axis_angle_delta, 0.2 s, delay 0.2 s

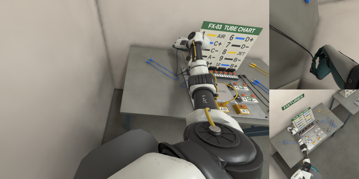R 603 -718 65, 45 -59 -67, 79 61 0, 2, tips 18 34 106, 18 58 109, 6 45 62, -10 42 56, -22 42 51. Base. Head -27 48. Camera 142 -42 486, 46 -30 -84, -45 -89 7

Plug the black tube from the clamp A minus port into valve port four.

position: -1.2 1.4 9.5; rotation: 0.00 0.01 -1.00 7.5; gripper: 0.0; thumb: 0.0 0.6 -0.2; index: 0.1 -0.7 -0.4; middle: 0.0 0.0 0.0; ring: -0.1 0.0 0.1; little: 0.1 -0.1 0.1
